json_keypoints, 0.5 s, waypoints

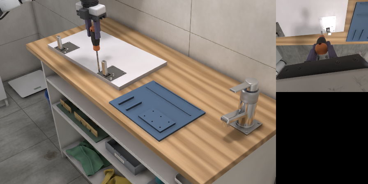R 733 282 195, 0 0 -100, 51 -86 1, 31. Camera 481 -944 778, 27 78 -57, 94 -35 -4
{"arm": {"points": [733.2, 282.5, 315.0, 720.4, 303.9, 194.9, 746.5, 259.9, 195.2]}}

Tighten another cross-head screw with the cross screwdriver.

{"arm": {"points": [733.9, 284.3, 315.0, 731.5, 304.4, 195.0, 736.8, 263.1, 195.1]}}
